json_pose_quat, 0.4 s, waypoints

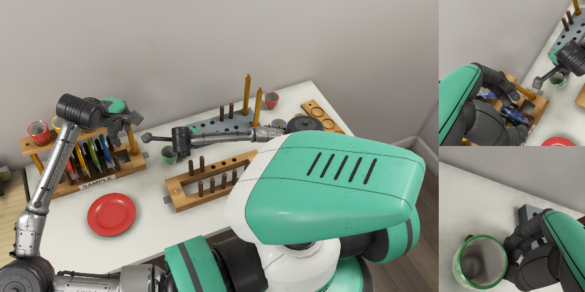R 570 54 856, 0 0 -100, 89 -46 0, 9, tips 14 33 125, 24 56 126, 6 57 125, -9 40 62, -21 39 56. L 457 240 1162, -1 -1 -100, -87 50 0, 34, tips 15 -22 124, 24 -71 125, 7 -71 126, -9 -40 66, -22 -39 59. Base. Camera -208 277 1946, 55 -25 -80, -39 -92 2
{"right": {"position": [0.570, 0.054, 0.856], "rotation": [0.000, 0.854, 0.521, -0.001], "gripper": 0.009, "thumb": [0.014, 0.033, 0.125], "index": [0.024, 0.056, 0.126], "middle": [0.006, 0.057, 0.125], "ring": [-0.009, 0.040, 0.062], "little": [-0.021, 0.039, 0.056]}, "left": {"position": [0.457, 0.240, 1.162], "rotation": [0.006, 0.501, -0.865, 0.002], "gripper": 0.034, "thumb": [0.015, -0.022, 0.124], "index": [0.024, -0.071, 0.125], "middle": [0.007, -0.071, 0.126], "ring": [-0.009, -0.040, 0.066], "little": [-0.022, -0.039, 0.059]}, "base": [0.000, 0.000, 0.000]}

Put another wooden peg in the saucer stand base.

{"right": {"position": [0.573, 0.053, 0.857], "rotation": [0.003, 0.849, 0.528, -0.001], "gripper": 0.000, "thumb": [0.016, 0.046, 0.121], "index": [0.023, 0.050, 0.124], "middle": [0.005, 0.051, 0.122], "ring": [-0.010, 0.040, 0.058], "little": [-0.021, 0.040, 0.053]}, "left": {"position": [0.456, 0.240, 1.162], "rotation": [0.006, 0.501, -0.865, 0.001], "thumb": [0.015, -0.022, 0.125], "middle": [0.006, -0.070, 0.126], "ring": [-0.009, -0.040, 0.065], "little": [-0.021, -0.039, 0.059]}}
